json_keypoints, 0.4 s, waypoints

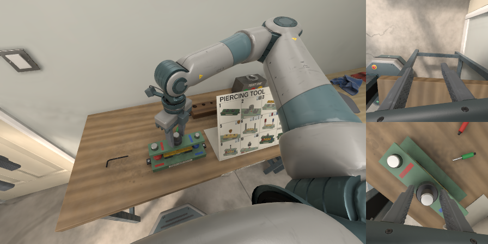R 401 -79 996, 0 0 -100, 58 -81 0, 55. L 421 481 991, 0 0 -100, 98 21 0, 60. Base. Head -17 48. Camera 129 -21 1409, 63 -20 -75, -30 -96 0
{"right": {"points": [401.3, -78.4, 1116.2, 379.7, -48.2, 996.2, 423.0, -108.9, 996.3]}, "left": {"points": [421.6, 481.2, 1110.6, 460.5, 489.4, 990.6, 382.4, 473.0, 990.6]}, "base": [0.0, 0.0, 0.000], "head": [-0.300, 0.845]}

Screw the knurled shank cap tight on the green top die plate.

{"right": {"points": [401.6, -77.9, 1115.5, 371.8, -55.8, 995.4, 431.5, -100.6, 995.6]}, "left": {"points": [421.0, 480.4, 1110.5, 460.5, 489.2, 990.7, 382.4, 472.8, 990.3]}, "base": [-0.1, -0.3, 0.000]}
